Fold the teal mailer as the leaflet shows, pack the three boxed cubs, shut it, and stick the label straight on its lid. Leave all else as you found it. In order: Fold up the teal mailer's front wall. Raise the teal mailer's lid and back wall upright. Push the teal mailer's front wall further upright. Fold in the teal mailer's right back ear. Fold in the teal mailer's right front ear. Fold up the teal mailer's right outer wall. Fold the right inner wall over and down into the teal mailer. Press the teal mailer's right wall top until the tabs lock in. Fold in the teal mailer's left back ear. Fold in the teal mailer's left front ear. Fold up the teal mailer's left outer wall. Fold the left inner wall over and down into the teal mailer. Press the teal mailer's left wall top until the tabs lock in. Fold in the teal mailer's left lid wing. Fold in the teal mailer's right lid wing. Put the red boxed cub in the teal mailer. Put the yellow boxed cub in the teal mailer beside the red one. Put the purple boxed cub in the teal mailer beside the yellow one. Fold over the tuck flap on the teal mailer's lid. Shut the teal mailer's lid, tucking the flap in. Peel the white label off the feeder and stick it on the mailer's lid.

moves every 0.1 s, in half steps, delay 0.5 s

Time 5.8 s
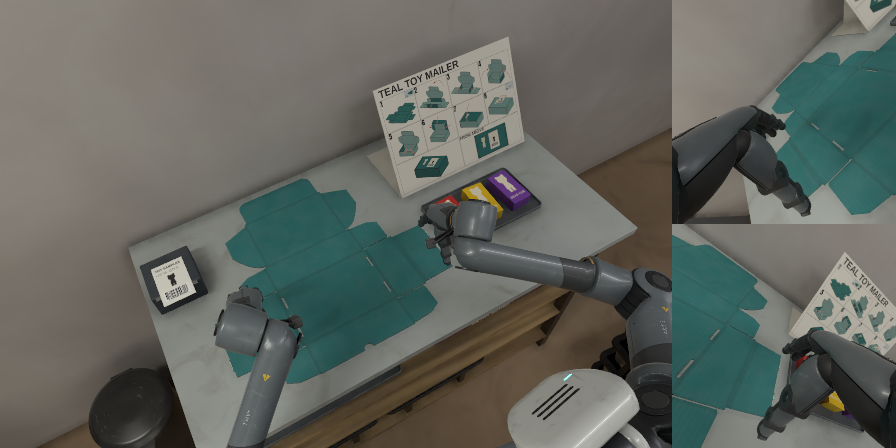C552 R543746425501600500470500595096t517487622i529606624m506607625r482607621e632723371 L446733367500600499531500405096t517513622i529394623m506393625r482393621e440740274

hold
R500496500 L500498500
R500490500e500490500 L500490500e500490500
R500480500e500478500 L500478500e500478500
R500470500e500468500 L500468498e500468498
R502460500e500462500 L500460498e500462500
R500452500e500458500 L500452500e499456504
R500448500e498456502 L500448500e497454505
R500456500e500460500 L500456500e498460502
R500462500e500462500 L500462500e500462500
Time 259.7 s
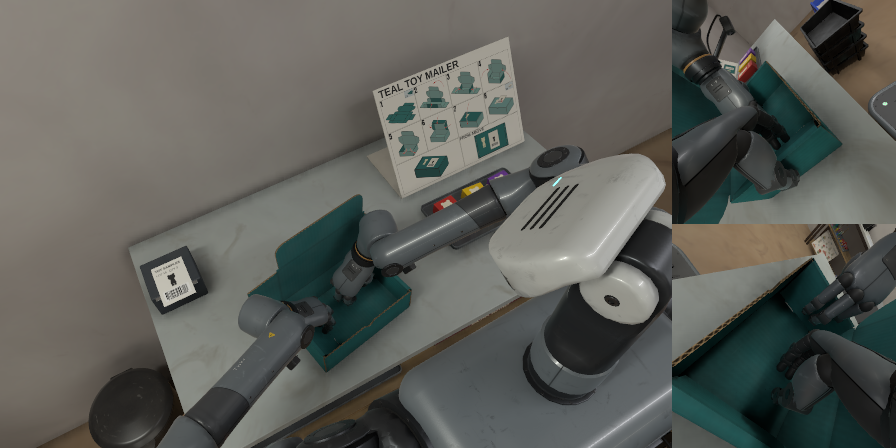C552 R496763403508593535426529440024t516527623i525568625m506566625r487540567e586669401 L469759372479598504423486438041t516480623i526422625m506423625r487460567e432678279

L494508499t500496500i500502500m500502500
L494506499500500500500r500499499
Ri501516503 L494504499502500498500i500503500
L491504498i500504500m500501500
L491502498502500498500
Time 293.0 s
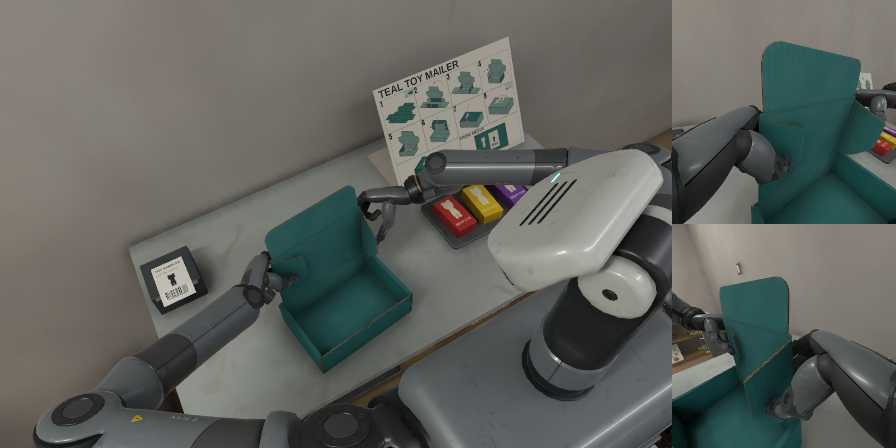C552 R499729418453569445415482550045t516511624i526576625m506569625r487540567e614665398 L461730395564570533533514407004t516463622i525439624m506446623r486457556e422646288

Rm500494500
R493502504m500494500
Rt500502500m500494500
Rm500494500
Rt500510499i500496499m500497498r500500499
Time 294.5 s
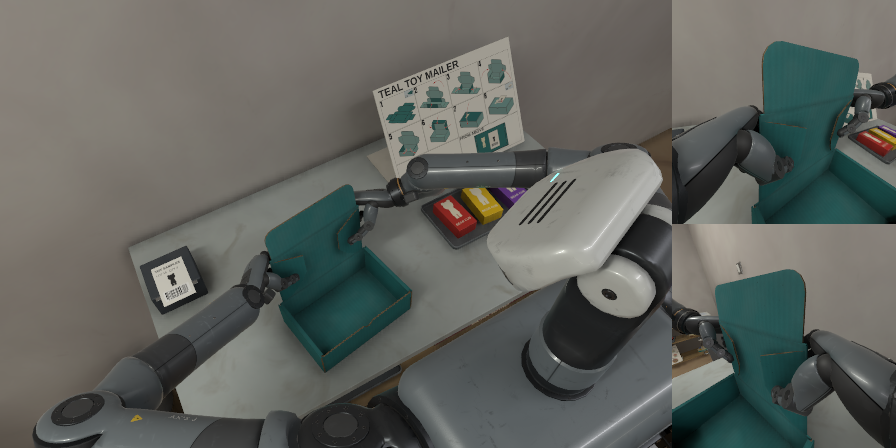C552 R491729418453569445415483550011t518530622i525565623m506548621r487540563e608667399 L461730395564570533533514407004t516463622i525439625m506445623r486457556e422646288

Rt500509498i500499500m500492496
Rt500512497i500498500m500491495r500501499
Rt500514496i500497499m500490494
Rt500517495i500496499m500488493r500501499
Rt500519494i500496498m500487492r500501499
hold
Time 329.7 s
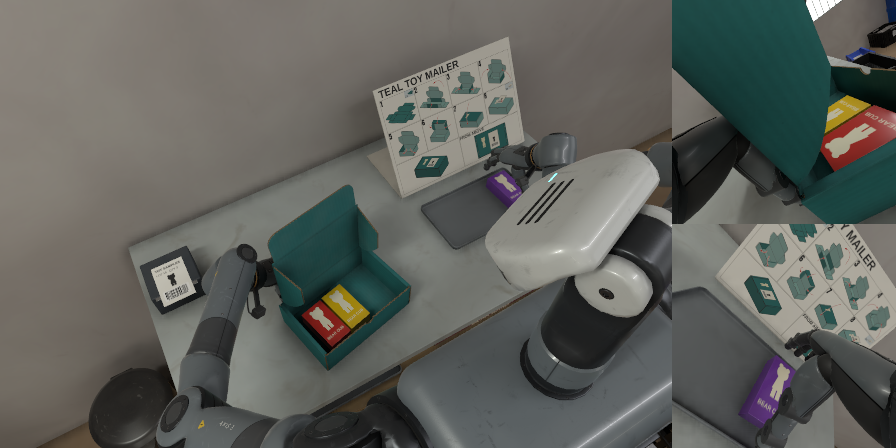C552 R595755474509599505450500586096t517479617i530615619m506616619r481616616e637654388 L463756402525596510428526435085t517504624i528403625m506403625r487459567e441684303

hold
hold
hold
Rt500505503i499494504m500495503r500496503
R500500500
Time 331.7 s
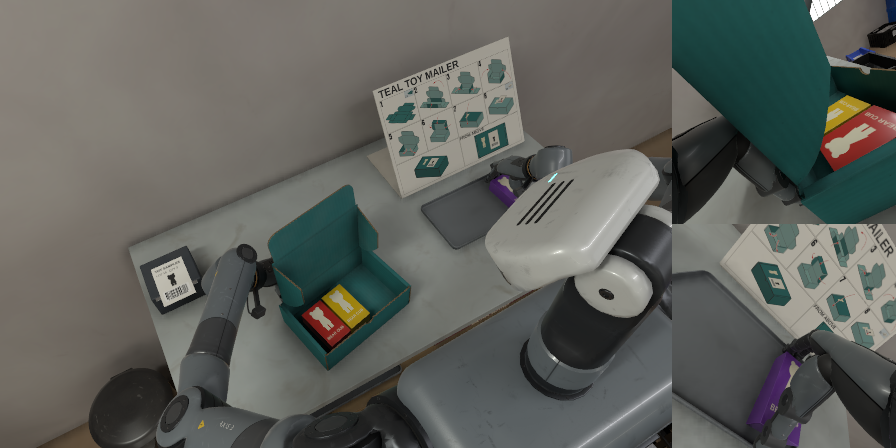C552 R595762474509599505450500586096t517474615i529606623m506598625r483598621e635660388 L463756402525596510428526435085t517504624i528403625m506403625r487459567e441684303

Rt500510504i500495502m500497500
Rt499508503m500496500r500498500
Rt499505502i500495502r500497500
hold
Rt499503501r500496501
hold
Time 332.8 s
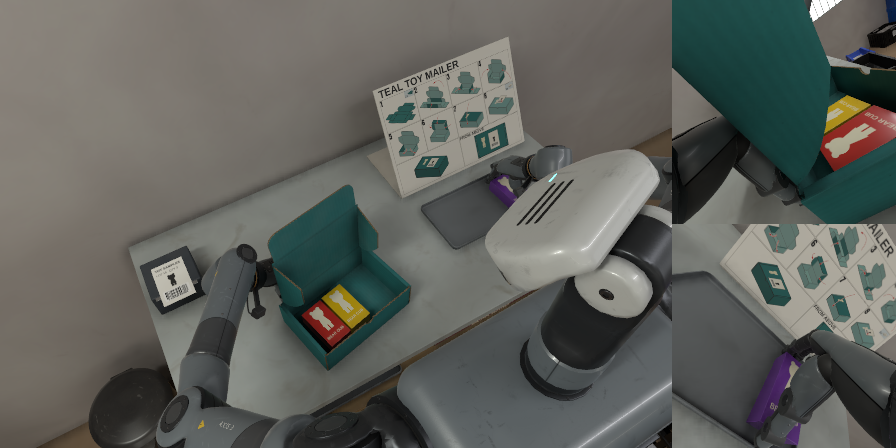C552 R595762474509599505450500586096t517478618i529603625m506596625r483596621e635660388 L463756402525596510428526435085t517504624i528403625m506403625r487459567e441684303

R455444457494494499500e513448493
R433472437492494500500e507468496
R417490424492492500500e503488497
R412494417492492500500e500498500
R409498414492492500500e495506505
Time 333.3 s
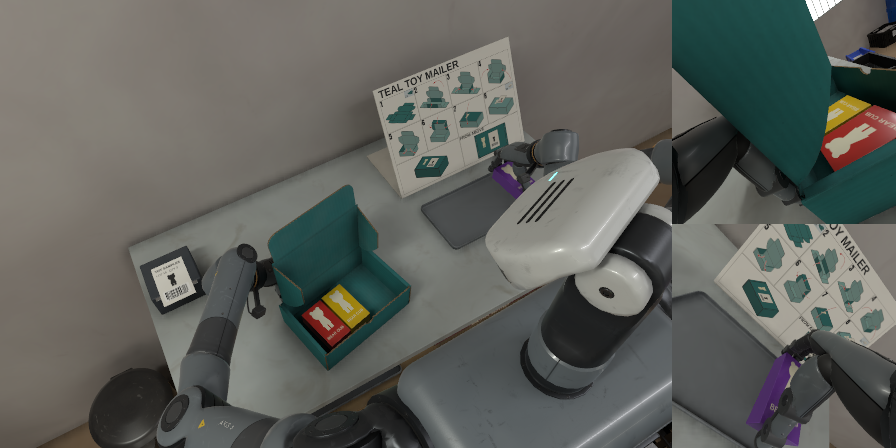C552 R595748474509599506450500586096t517477617i529602625m506596625r483596621e639648387 L463756402525596510428526435085t517504624i528403625m506403625r487459567e441684303

R409500414492492502500e492510508
R409500416492490502500
R409498416492490500500
R409498416490492500500
R411498413490492500500
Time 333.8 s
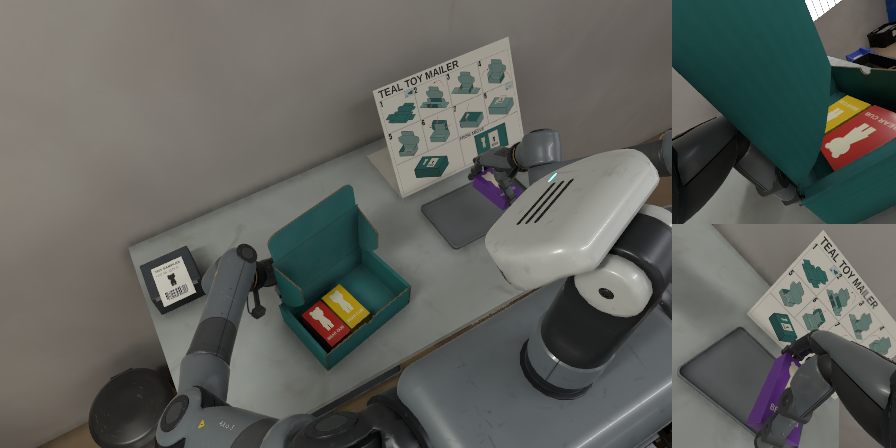C552 R576740456509600500445505583096t517477617i529602625m506596625r483596621e641641386 L463756402525596510428526435085t517504624i528403625m506403625r487459567e441684303

R418498408489492498500
R427498404489494496500e464526522
R440496397488496492500e460522523
R447496391490498490500
R439496395493500489500
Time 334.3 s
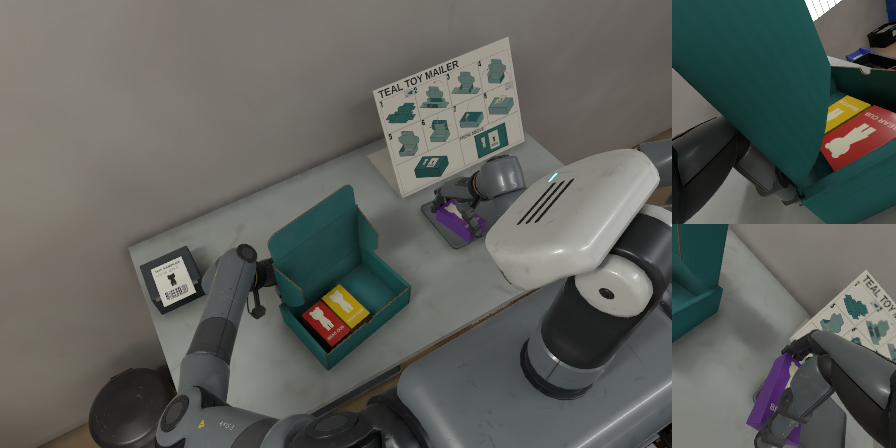C552 R551739433509599493438511578096t517477617i529602625m506596625r483596621e637646389 L463756402525596510428526435085t517504624i528403625m506403625r487459567e441684303

R425496404502498491500
R413496415511496493500t500503501i500496501r500498500e400560522
R409496432515496495500e389554517
R416498480517498502500e412536510
R429500530519500512500e448518504
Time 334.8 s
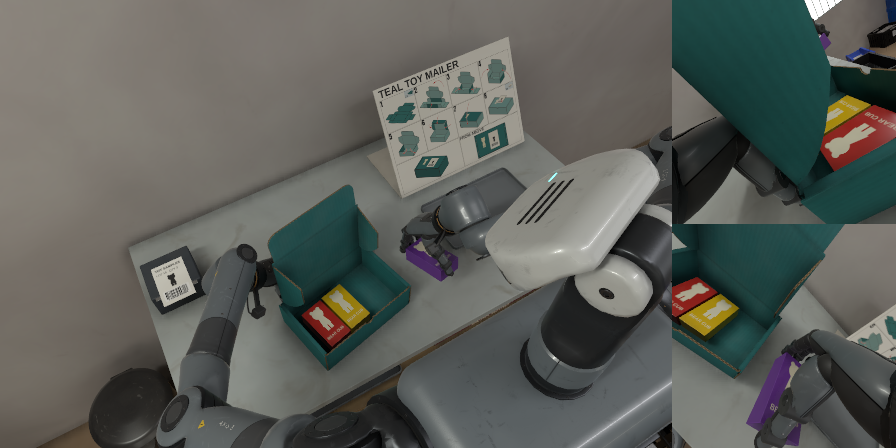C552 R533739405514598484436522573096t517477617i529602625m506596625r483596621e627654395 L463756402525596510428526435085t517504624i528403625m506403625r487459567e441684303

R438498561518500518500e469508501
R447502565518500518500e477508499
R465522547513500511500
R484544520505500505500
R495556505
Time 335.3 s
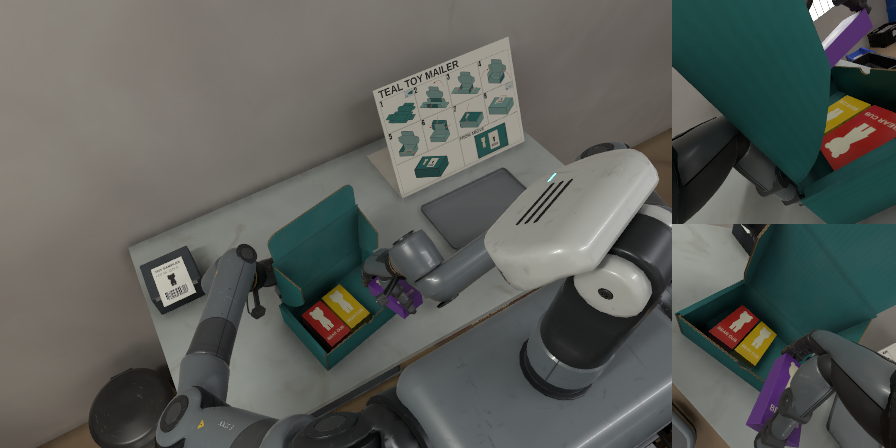C552 R508738389518598495435515574096t517476616i529601625m506595625r483595621e600669400 L462756402526596510428526435085t517504624i528403625m506403625r487459567e440684303

R500560500
R502562502e493524487
R504562499e493522487
R502556500
R500546500
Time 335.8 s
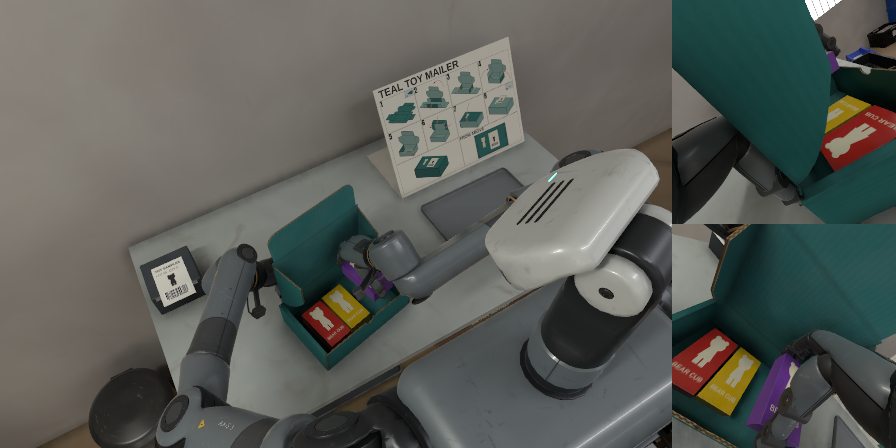C552 R497744400508599506434501575096t517476616i529601625m506595625r483595621e595674398 L463756402526596510428526435085t517504624i528403625m506403625r487459567e441684303

R500526498
hold
R502500500
hold
Rt500503502i500498501m500499500
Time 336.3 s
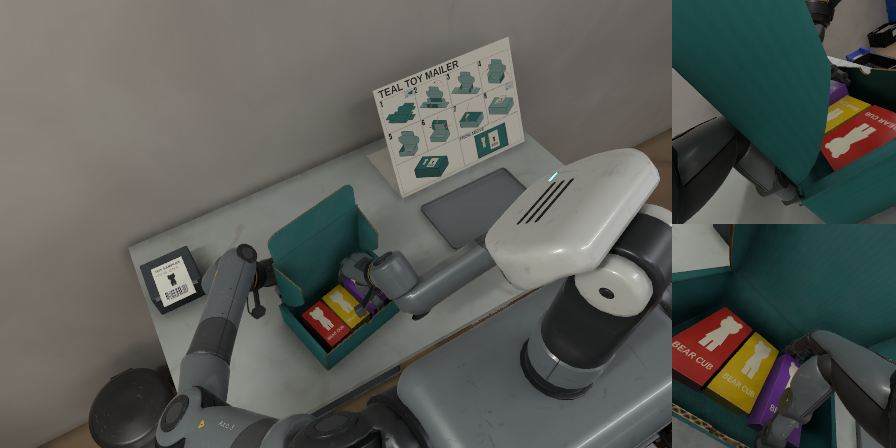C552 R498759400508599506434500576096t517476616i529601625m506595625r483595621e594679395 L463756402525596510428526435085t517504624i528403625m506403625r487459567e441684303

Rt500501501i500499500r500499500
Rt500499500i500501500m500501500r500501500
Rt500499499i500502499m500501500r500501500
Rt500498499i500503499m500502500r500502500
Rt500498498i500503499m500502500r500503500
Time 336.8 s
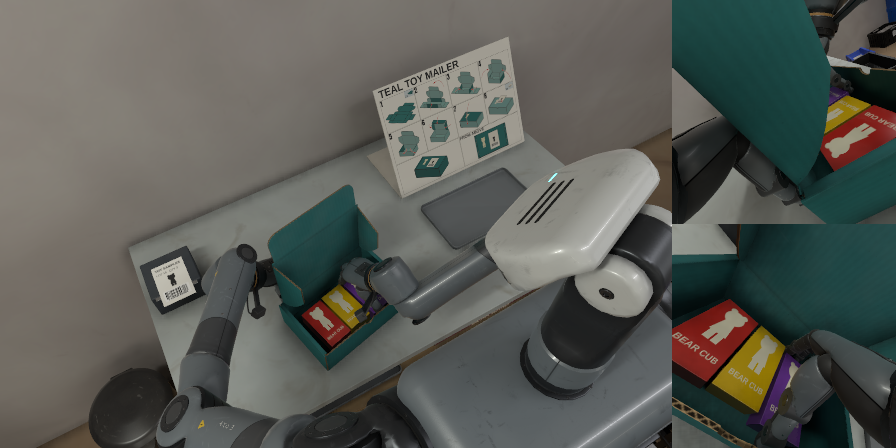C552 R498763400508599506434500575096t517476616i529601625m506595625r483595621e593681394 L463756402525596510428526435085t517504624i528403625m506403625r487459567e441684303

Rt500497498m500502500r500503500
Rt500496498
R500494500t500496498
R502460500t500496497m500501500
R502424500t500495497m500502500e515464521
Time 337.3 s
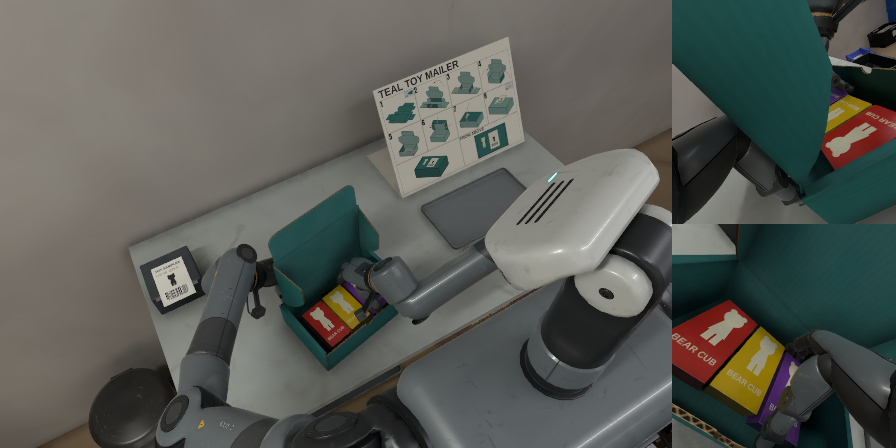C552 R498762400508599506434500575096t517474616i529604624m506598625r483598621e593681394 L463756402526596510428526435085t517504624i528403625m506403625r487459567e441684303

R503408495e516456525
R506408490498500500500e517458521
R518424471489500498500t500498499i500502500m500502500r500501500
R530440452480500494500t500501501i501507497m500507500r499506500
R540450440476500493500t500503501i501507496m500512496r499512497
R538456440474502495500t500503501i501508496m500511496r499511496
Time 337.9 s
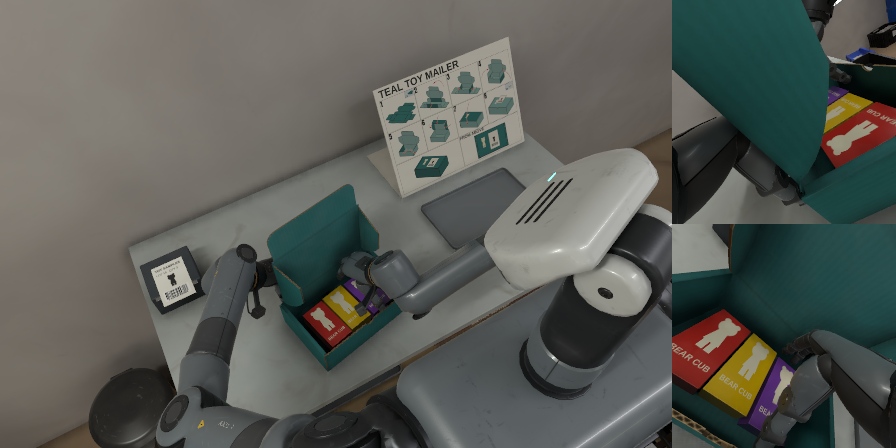C552 R498752400507600507434500576096t517471614i529605624m506599625r483600621e596675398 L463756402526596510428526435085t517504624i528403625m506403625r487459567e441684303

R524474462483500496500t500504501r499507497
Rt500506502
Rt500505502m500501499
Rt500504501
hold
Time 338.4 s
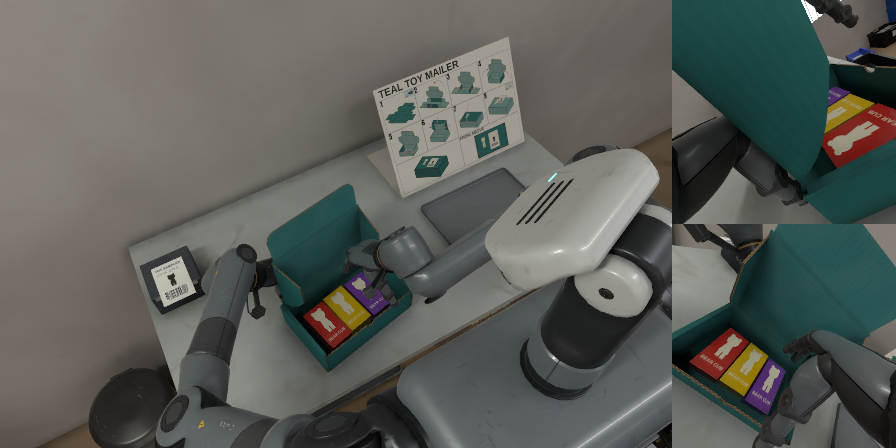C552 R504735390510599494435511575096t517473615i529608623m506607625r482606621e602668400 L463756402526596510428526435085t517504624i528403625m506403625r487459567e441684303

hold
hold
Rt499501501i500502499m500499501r501492502
R500500500t500504503i500499501m500497502r504460499
Rt500507504i500496502m500495503r506433474
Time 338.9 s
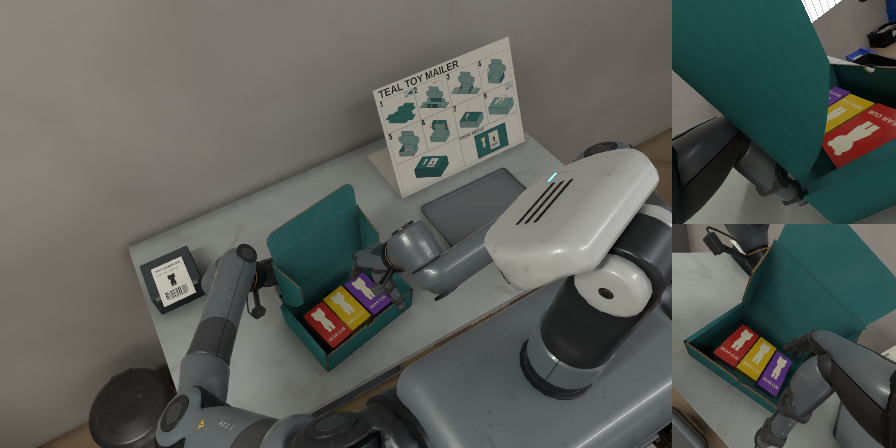C552 R507731385511598487435517574096t517480618i530611621m506613621r481613618e604667400 L463756402526596510428526435085t517504624i528403625m506403625r487459567e441684303

Rt500506503m500495503r505440455
Rt500503501m500496502r502468452
Rr500492472
hold
Rr500500496
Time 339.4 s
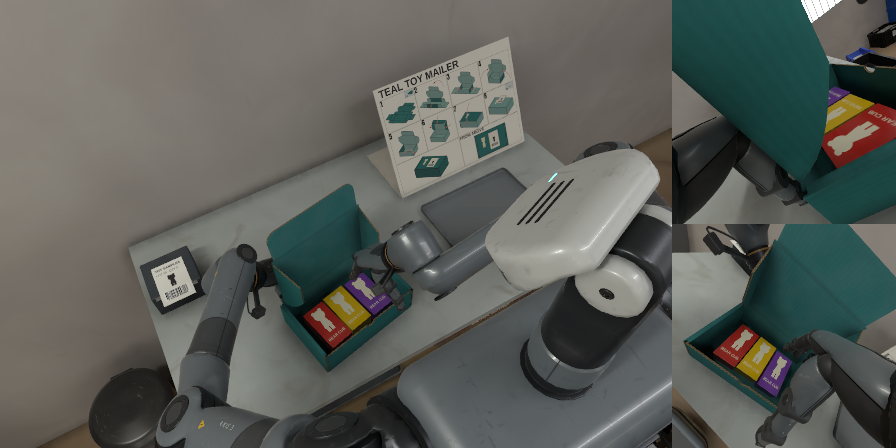C552 R507731385511598487435517574096t517482619i529610622m506613622r483600620e604667400 L463756402525596510428526435085t517504624i528403625m506403625r487459567e441684303

hold
Rr500500499
hold
R498492498500502502500t500511502i500496501m500496500e497490505 L500500498500498500500
R491466498505502505500t500516502i499491502m500490500 L500500498500494500500
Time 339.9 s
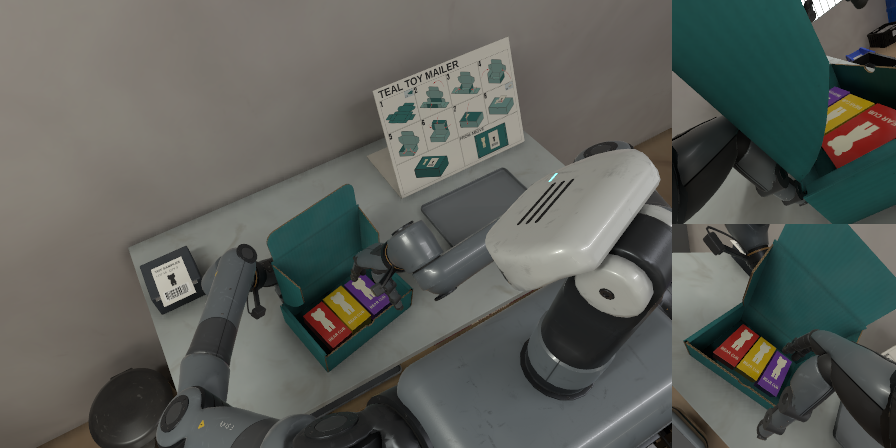C552 R507731385511598487435517574096t517487622i529607623m506607625r487540568e604667400 L463756402525596510428526435085t517504624i528403625m506403625r487459567e441684303

R485442497508502506500t500517501i499486501m500488500 L502500498500492500500
R481432498508502506500t500513500i499487500m500488500
R481432498508500506500t500512500i499490500m500488500
R482432500510500506500t499511500i499489500m500488500
R480434502510502508500t500511500i499488500m500488500
R478438503508502508500t500507500i499489500m500488500e482476510
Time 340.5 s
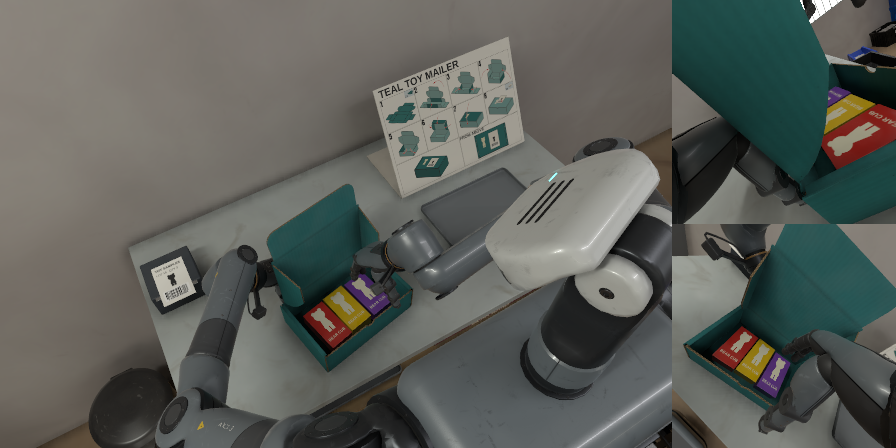C552 R506728385510599488435515575091t517495623i529602624m506603625r487540567e604665401 L463756402525596511430526434085t517504624i528403625m506403625r487459567e440684302

R477440507508502506500t500503500i499494500m500490500
R472442514510500508500t500502500i500495500m500495500
R468448522510500508500t500502500i500496500m500497500
R465454528510500508500t500503500m500498500
R462456533510500508500t500499500i500499500m500499500
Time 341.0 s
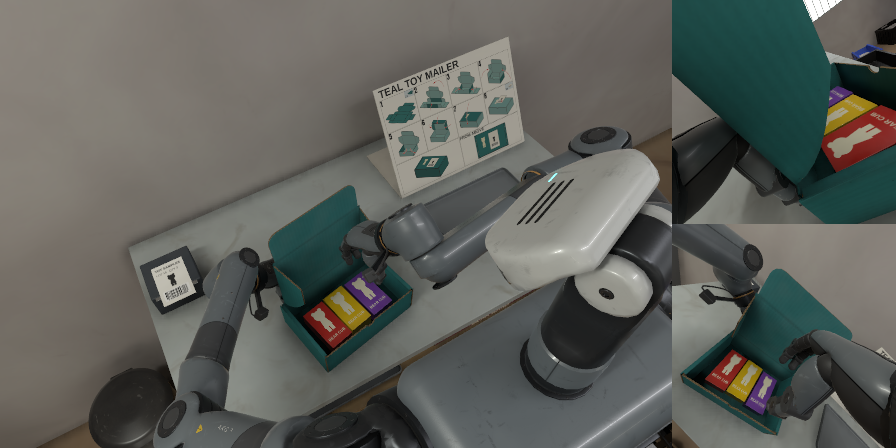C552 R501710385503600497435504576052t517515623i527582625m506584625r487540567e600661403 L463756402525596511431526432085t517504624i528403625m506403625r487459567e440684301

R460456533510500510500t500501500
R460460533510500510500e480480504
R463464535510500508500
R463472537508500506500
R464480539505500505500
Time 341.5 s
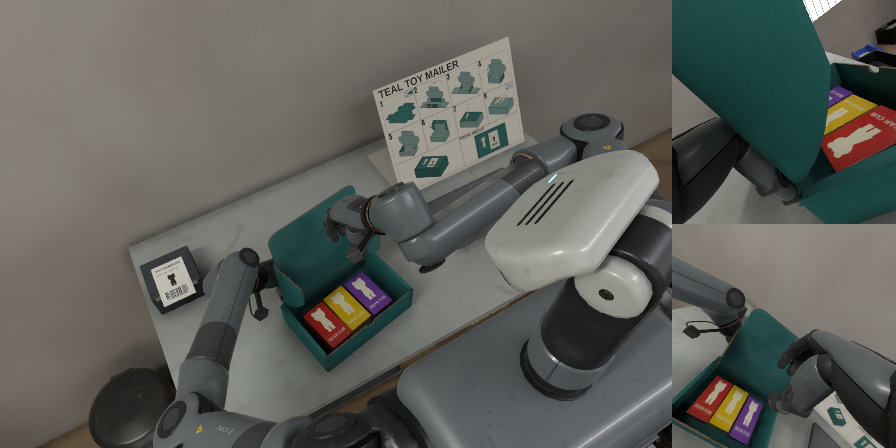C552 R493695390495600505436493577038t517520624i526573625m506574625r487540567e594655405 L463756402525596511431526432085t517504624i528403625m506403625r487459567e440684301

R466488538505500503500
R466496538
R471502533500500502500
R484504518
R497502505
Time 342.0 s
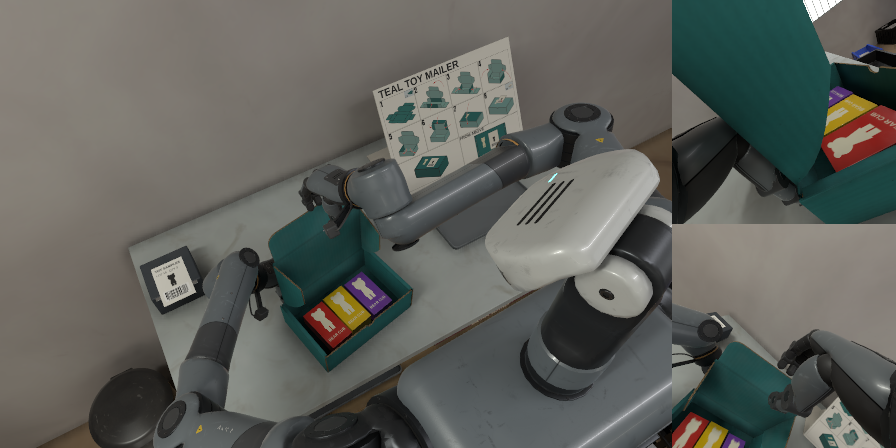C552 R482685400488598514437482576037t517520624i526573625m506573625r487540567e589651406 L463756402525596511431526432085t517504624i528403625m506403625r487459567e440684301

L500498498
hold
R502506500t500503500i500495500m500496500
R505522497t500505500i499494500m500495500
R507536494m500495500e508510498
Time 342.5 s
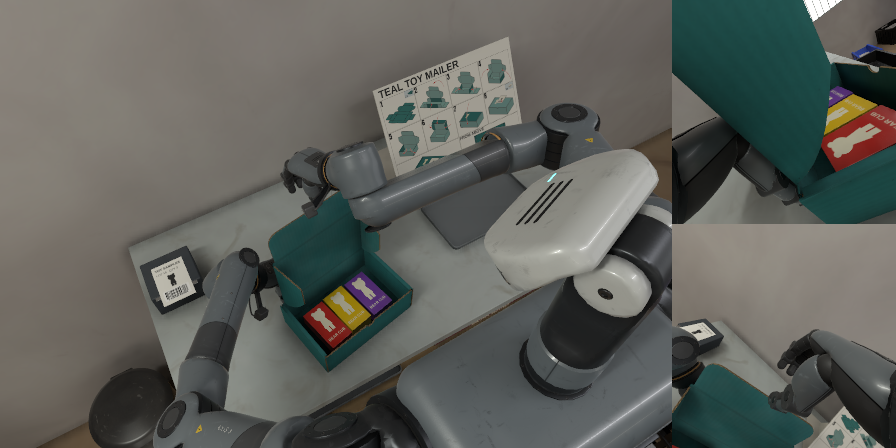C552 R473684409487598515437480575037t517520624i526573625m506573625r487540567e584651406 L463756402525596511431526432085t517504624i528403625m506403625r487459567e440684301

R506538492t500504500i499494500m500495500
R507534494t500504500i499494500m500495500
R505528495t500504500i499494500m500495500
R503524497t500504500i499494500m500495500
R502522498t500504500i499494500m500495500
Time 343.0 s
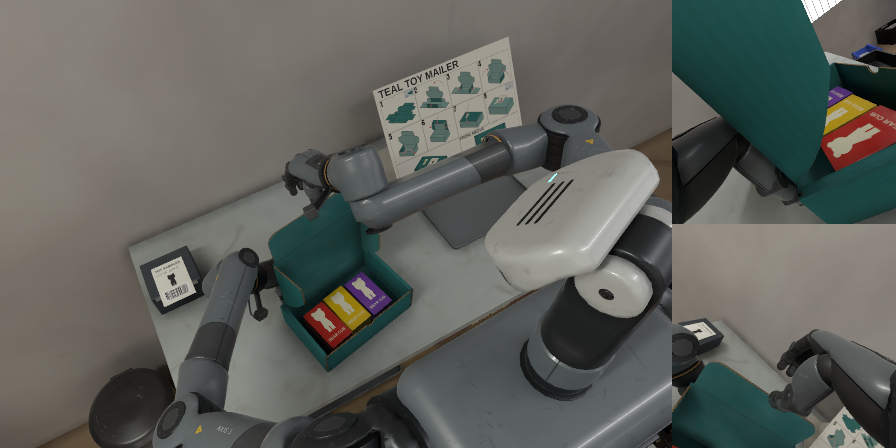C552 R474687409487598516437479575030t517523624i525569625m506570625r487540567e585652406 L463756402525596511431526432085t517504624i528403625m506403625r487459567e440684301

R502520498t499504500i499494500m500495500
Rt499505500i499493500m500495500
R500502498t500505500i499494500m500495500
Rt500505500m500494500
R500500500t500505500i500497499m500494500
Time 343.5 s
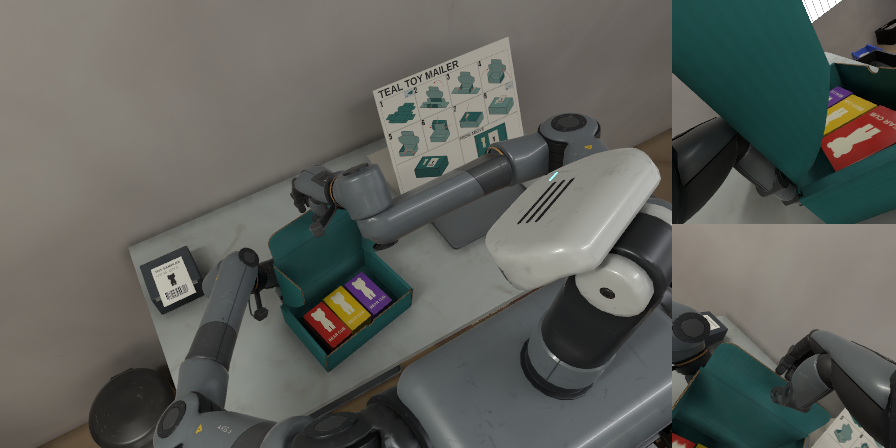C552 R476695408486598516437479575018t517528624i525561625m506563625r487540567e586655405 L463756402525596511431526432085t517504624i528403625m506403625r487459567e440684301

Rt501505498i500495498m500498498
Rt502513496i499491497m500496497r500500497
Rt502520492i499488495m500494495
Rt502520492i499488495m500493496r500500497
Rt503521492i499487495m500493497r500500497
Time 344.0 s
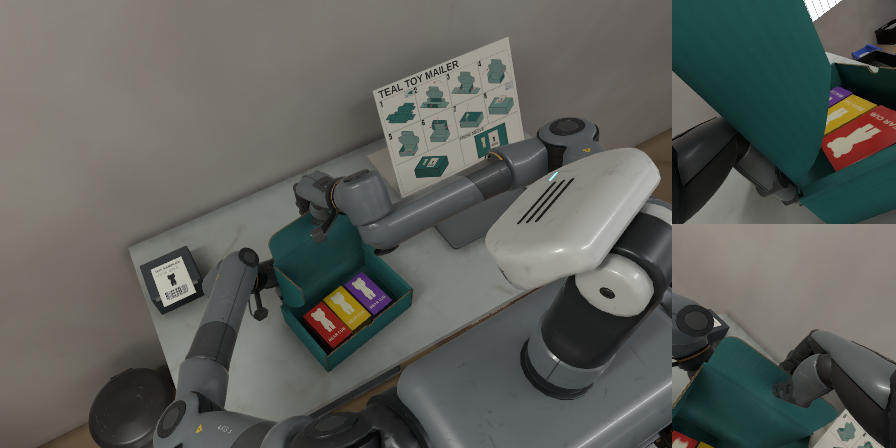C552 R476697407486598516437479575003t517534624i524553626m506554625r487540567e586657405 L463756402525596511431526432085t517504624i528403625m506403625r487459567e440684301

Rr500500497
R502500498505500503500r500500497
R506502492515500513500r500500497
R512504489525500521500
R513506487530500524500r500501497e523522495
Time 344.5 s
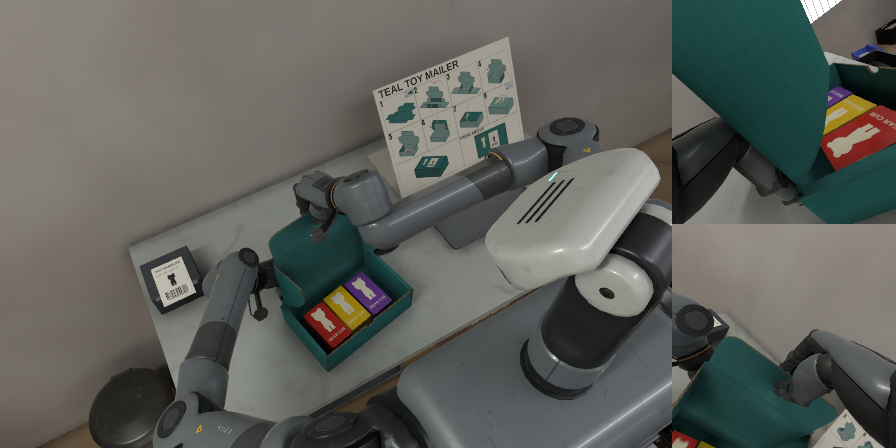C552 R476697407487598515437480575000t516537623i524551625m506552623r487540564e586657405 L463756402525596511431526432085t517504624i528403625m506403625r487459567e440684301

R513508487530500524500
R512508489530500526500
R512510489530500526500r500501499 Lt499500500
R510510490530500526500
R510512490530500526500
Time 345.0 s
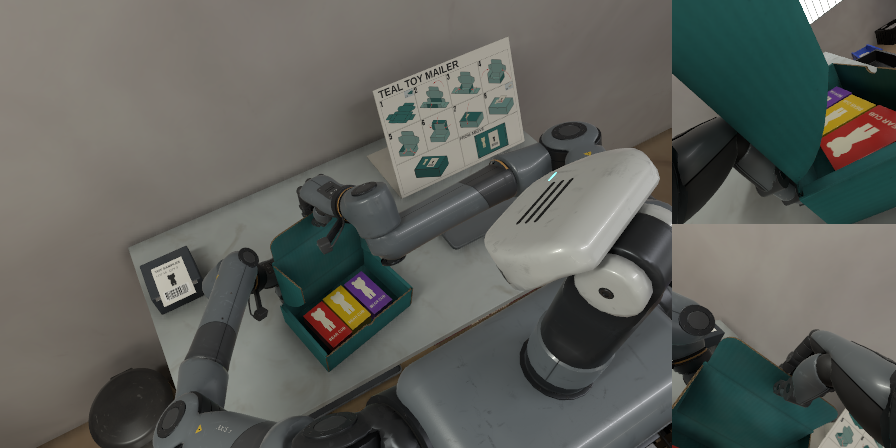C552 R477697406479594525440467573000t516536623i524551625m506551623r487540559e589660404 L463756402525596511431526432085t517504624i528403625m506403625r487459567e440684301

R510514490530500526500e504524489
R510516488530500524500e500522490
R513520485530500524500e495526489 Lt501500500
R514528482530500526500
R516544482530500524500
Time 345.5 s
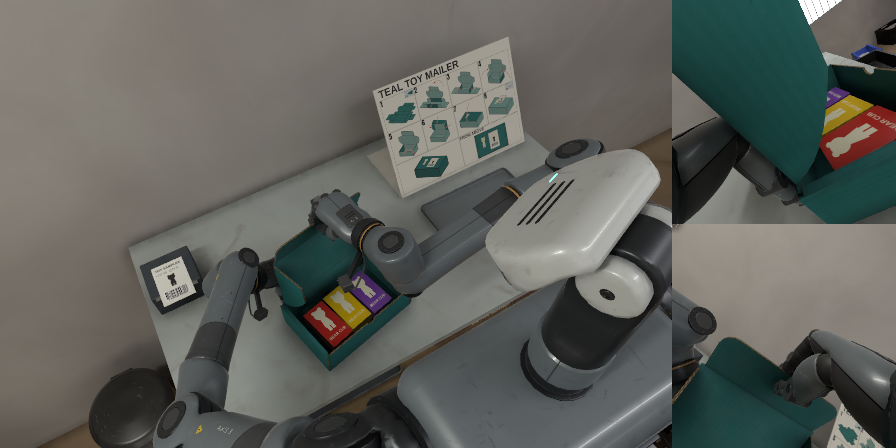C552 R479698403457575551452434558000t516536623i524551625m506551624r487542557e594669401 L463756402525596511431526432085t516504624i528403625m506403625r487459567e440684301

R514560482525500521500
R508572490517500513500
R500570498510498506500e479528480
R496544501
hold
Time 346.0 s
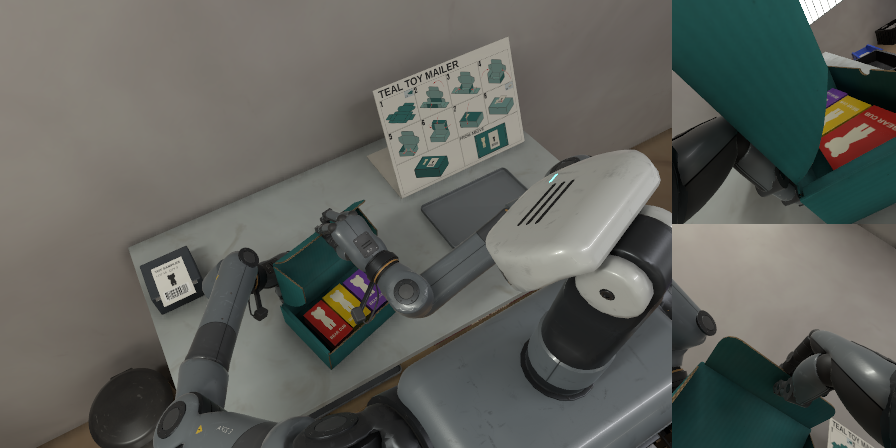C552 R483702399443547568470412536000t516537623i524551625m506552624r487542557e593677397 L463756402525596511431526432085t517504624i528403625m506403625r487459567e440684301

hold
R498516500495500495500
Li500499499
hold
Rt502513496i499489497m500494498r500501500
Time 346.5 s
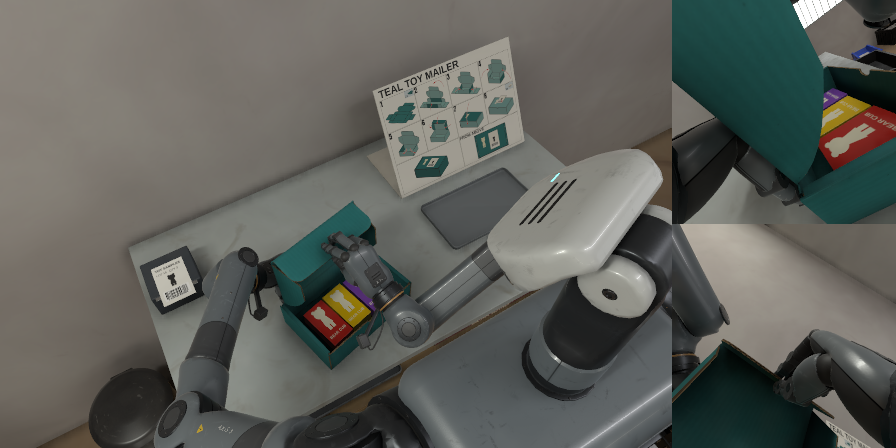C552 R484713397439531573480405524001t517537623i524554626m506555624r487542557e589682393 L463756402525596511431526432085t517504624i528403625m506403625r487459567e440684301

Rt500503499i500498499m500499499r500501500 Lt501499499
Rt500499500i500501500m500501500r500499500
Rt500499500i500501500m500501500r500499500
Rt500499499i500505501m500502500 Lt501501500
Rm500502500 Li500500501
Rt500495499i501508499m500507499r500500502
Rt500488500i501513497m500512500r500499505
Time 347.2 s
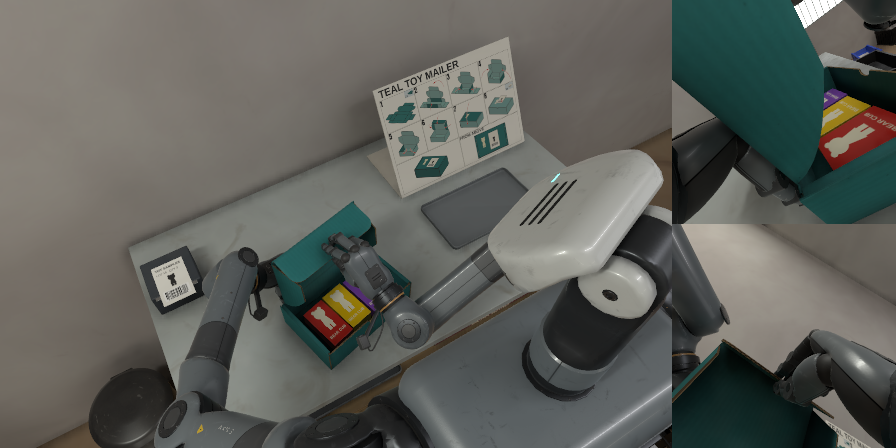C552 R485713397439531573480405524003t517536624i524555626m506556625r486543557e589683393 L463756402525596511431526432085t517504624i528402624m506403625r487459567e440684301

Rt500484500i502520494m500513499r500499507 Lt500500501i500501500
Rt500482500i502524494m500517499r500499506
Ri502521496m500519499r500500505 L502500502i500501500
R500502502t500494500i501506501m500516499r500500503 L502500502
Ri500496503m500510499
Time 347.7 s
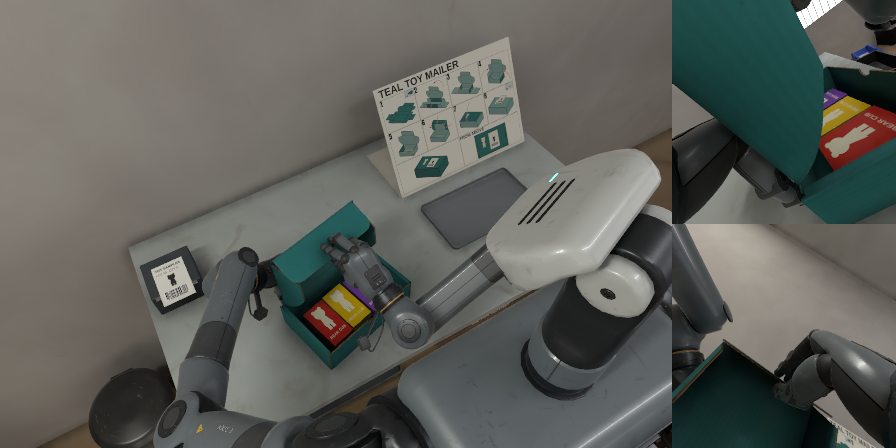C552 R484714397439533572479406526011t517533623i525560627m506560625r487542557e589683393 L463756402525596511431526432086t517504623i528402625m506403625r487459567e440684301

Ri499493504m500503500
R499498496i499494502m500495501
R497496478495496497500i499494501m500492501
R498492462492492494500i499494500m500492501r500500501
R499488457492492490500i499493501m500495501
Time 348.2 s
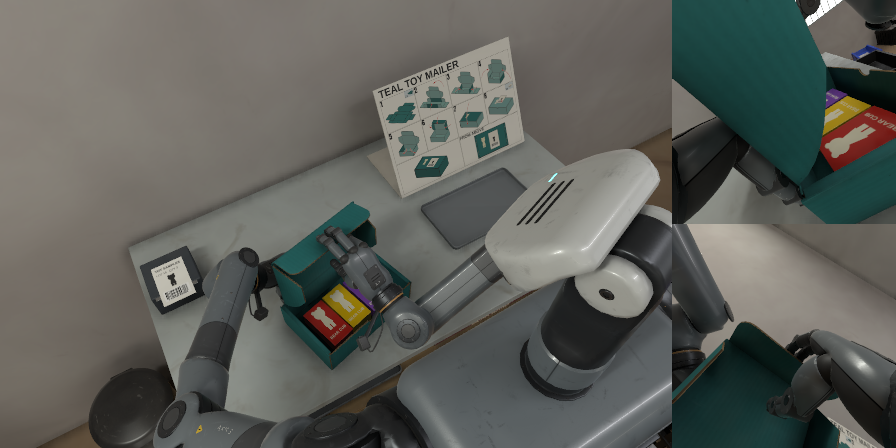C552 R484715397439534572478406526059t516512623i527588621m506587623r487541566e589683393 L463756402525596511431526432085t517505624i528403625m506403625r487459567e440684301

R501480461487494487500i499494500m500495500r500500501 L498500498
R508460470479496480500i499494500m500496500e520478516
R512442479473498473500m500497500e523464521
R507432494468500468500m500499500e519460522
R495432507466500467500i500501500m500501500e509458523
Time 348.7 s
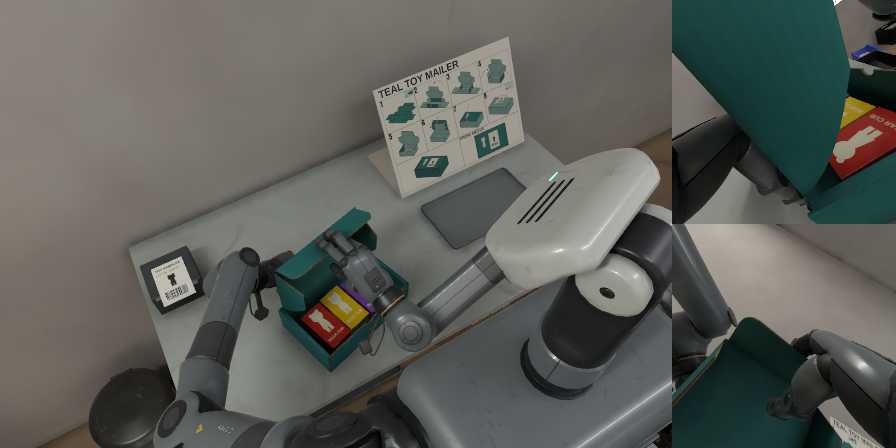C552 R484713392438538568475408529055t516512623i527583625m506584624r487540566e591683393 L463756402525596511431526432085t517504624i528403625m506403625r487459567e440684301

R484432518464500467500i500504500e495456524
R473438527463500465500e479452523
R467456534463500465500e470454521
R462478539465500465500e461458517 L500500500
R455502547465500465500e454464512
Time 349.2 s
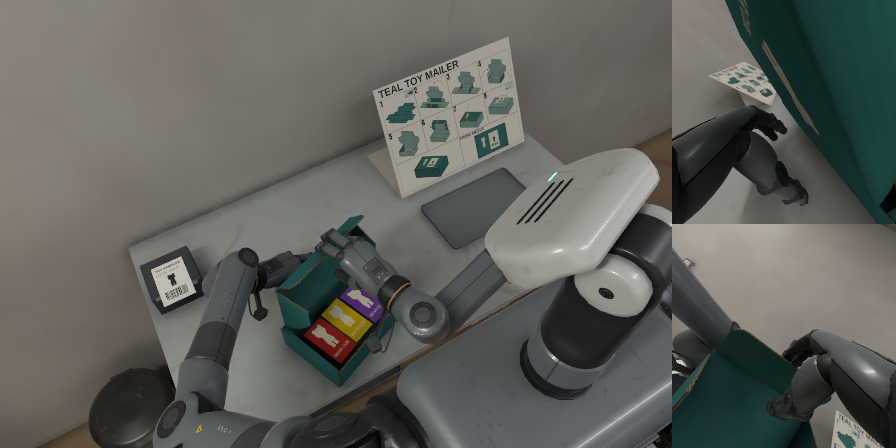C552 R486703386447563556457423546050t516512623i526577625m506580625r487540567e595676397 L463756402525596511431526432085t517504624i528403625m506403625r487459567e440684301

R448518553464500467500e446470506
R447524557464500469500
R454524549469500472500
R475514526
R494504508495502497500t500501501
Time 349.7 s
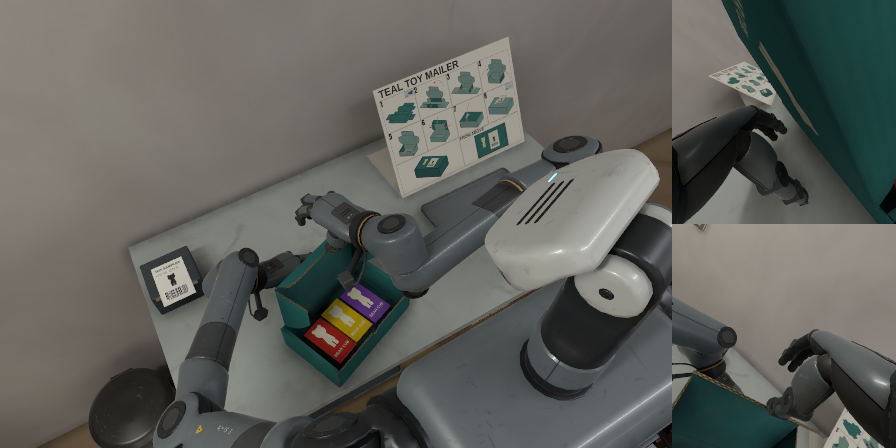C552 R479690393472591529437460567052t516512623i527581625m506581625r487540567e589664403 L463756402525596511431526432085t517504624i528403625m506403625r487459567e440684301

R504502501500502500500
hold
hold
R505502495
R514502489
